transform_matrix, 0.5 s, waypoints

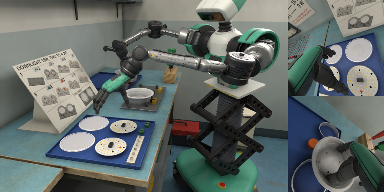R 501 -361 861, 0 1 -100, -71 -70 -1, 83, tips 16 10 127, 22 110 123, 4 108 126, -10 40 66, -21 39 59. L 727 173 899, -1 0 -100, -99 13 1, 96, tips 15 12 123, 21 -106 124, 4 -106 125, -13 -107 122, -28 -104 102. Base. Camera 906 897 1229, -36 -86 -36, -92 38 0
right matrix: 0.702 -0.712 0.002 0.501 -0.712 -0.702 0.012 -0.361 -0.007 -0.010 -1.000 0.861; gripper: 0.083; thumb: 0.016 0.010 0.127; index: 0.022 0.110 0.123; middle: 0.004 0.108 0.126; ring: -0.010 0.040 0.066; little: -0.021 0.039 0.059
left matrix: -0.133 -0.991 -0.006 0.727 -0.991 0.133 -0.001 0.173 0.002 0.006 -1.000 0.899; gripper: 0.096; thumb: 0.015 0.012 0.123; index: 0.021 -0.106 0.124; middle: 0.004 -0.106 0.125; ring: -0.013 -0.107 0.122; little: -0.028 -0.104 0.102
base: 0.000 0.000 0.000

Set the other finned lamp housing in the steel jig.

right matrix: 0.384 -0.923 -0.001 0.481 -0.923 -0.384 0.027 -0.325 -0.025 -0.009 -1.000 0.863; gripper: 0.096; thumb: 0.017 -0.011 0.123; index: 0.022 0.117 0.119; middle: 0.003 0.125 0.120
left matrix: -0.134 -0.991 -0.006 0.727 -0.991 0.134 -0.001 0.173 0.002 0.005 -1.000 0.899
